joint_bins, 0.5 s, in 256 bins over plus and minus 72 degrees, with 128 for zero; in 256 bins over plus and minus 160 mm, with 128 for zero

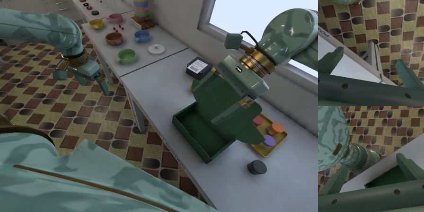R joints 90 25 -80 98 -87 96 -85, 363 10 314, -47 45 -76, 76 64 -9, 102. L joints -1 107 -11 125 117 -78 56, 328 419 218, 0 0 -100, 0 100 0, 110. Torso joints 376. Base. Camera 118 32 602, 52 25 -82, 44 -90 0

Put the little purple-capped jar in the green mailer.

93 162 159 131 172 98 181 225 128 128 128 128 128 128 128 255 128 128 128 128
